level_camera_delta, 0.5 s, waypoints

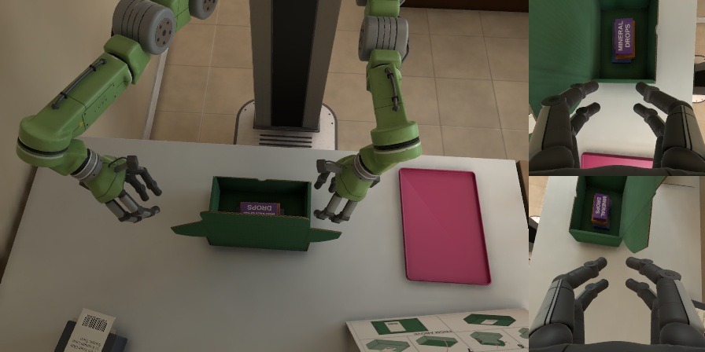R -254 866 348, 51 85 -12, 5 -16 -99, 26, tips 19 -21 147, 18 21 147, -18 21 147, -18 -21 147. L 128 909 370, -39 92 -7, 7 10 99, 52, tips 18 34 147, 18 -34 146, -18 -34 146, -18 35 146. Base. Camera 1932, -1 90 43, 100 1 0

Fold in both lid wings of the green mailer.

R511494450499498499501i500500500m500500500r500500500 L562457423502502519501i500500500r500500500 B500500500
